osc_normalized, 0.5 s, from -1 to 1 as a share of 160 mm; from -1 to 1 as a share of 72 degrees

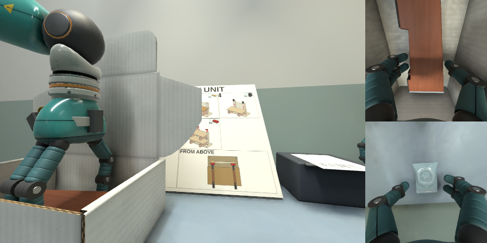R 648 -464 41, 0 2 -100, 7 100 2, 70, tips 0 -44 145, 12 43 146, -12 44 146. L 366 202 37, 0 0 -100, 100 -10 0, 75, tips 0 47 145, 12 -44 146, -12 -44 146. Base. Camera 182 15 151, 99 17 1, 17 -99 0

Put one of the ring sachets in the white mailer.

[0.002, -0.002, -0.067, 0.000, 0.000, 0.000, -0.11, 0.000, 0.000, 0.000, 0.000, 0.000, 0.000, 0.000, 0.000, 0.000, 0.000, 0.000, 0.000, 0.000, 0.000, 0.000, -0.20, 0.000, -0.006, 0.007, 0.000, 0.000, 0.000, 0.000, 0.000, 0.000, 0.000, 0.000, 0.000]
